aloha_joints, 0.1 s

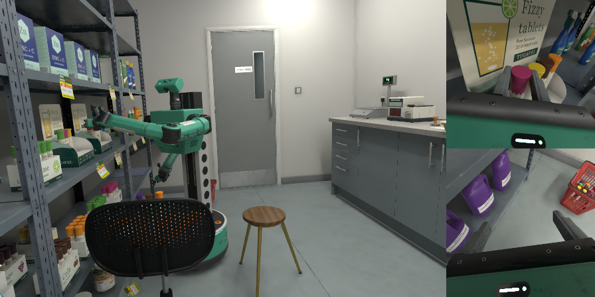R joints -66 7 -13 128 135 107 121, -68 -346 532, -43 -70 -57, -90 32 29, 110. L joints 87 15 -75 84 -40 37 -53, 586 -193 1068, -14 -98 -14, -99 14 0, 33. Torso joints 461. Base. Camera 1530 1391 1170, -81 -56 -17, -56 83 -5
[1.526, 0.266, -1.302, 1.471, -0.691, 0.652, -0.922, 0.30, -1.144, 0.123, -0.230, 2.227, 2.352, 1.859, 2.119, 1.00, 0.461, 0.000, 0.000, 0.000]

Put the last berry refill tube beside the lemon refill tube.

[1.518, 0.268, -1.303, 1.474, -0.693, 0.650, -0.927, 0.26, -1.144, 0.123, -0.230, 2.227, 2.352, 1.859, 2.119, 1.00, 0.461, 0.000, 0.000, 0.000]
